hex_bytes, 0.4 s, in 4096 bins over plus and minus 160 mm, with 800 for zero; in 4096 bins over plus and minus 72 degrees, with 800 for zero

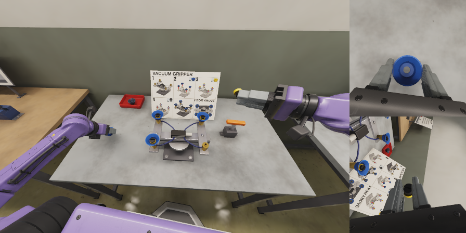R 212 232 291, -82 20 53, -33 -93 -17, 20. L -369 532 376, 3 87 50, 100 0 -6, 57. Base. Head 9 48. Camera 600, 0 74 67, 100 0 0

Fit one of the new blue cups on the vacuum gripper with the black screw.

800800800800800800D3688B8A57028008008006F5800800800800800
